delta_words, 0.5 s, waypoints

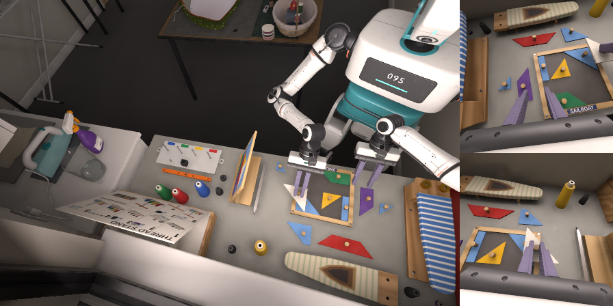R 138 936 295, -17 82 -55, -95 0 31, 14. L 380 936 325, -14 89 -43, -95 -1 30, 42. Base. Camera 1013, -13 88 46, 99 14 0

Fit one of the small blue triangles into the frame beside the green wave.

R right 64 down 8 near 2 tipaway 0 close 7 L right 71 down 3 near 48 ccw 21 B500500500
